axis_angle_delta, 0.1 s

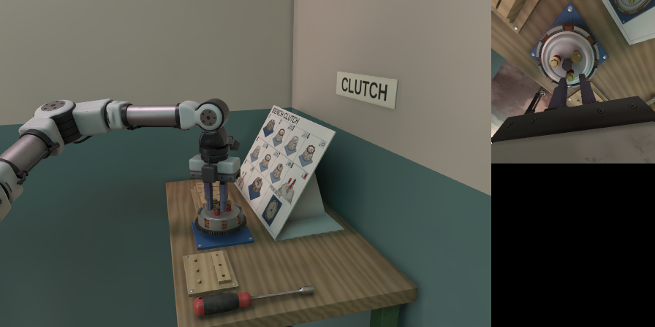R 743 34 92, 0 1 -100, 63 -78 0, 24. Base. Camera 345 -682 464, 53 79 -31, 82 -57 -2

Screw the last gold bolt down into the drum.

position: 1.4 1.2 0.0; rotation: -0.66 -0.73 -0.16 0.3; gripper: 2.2
base: 0.0 0.0 0.0
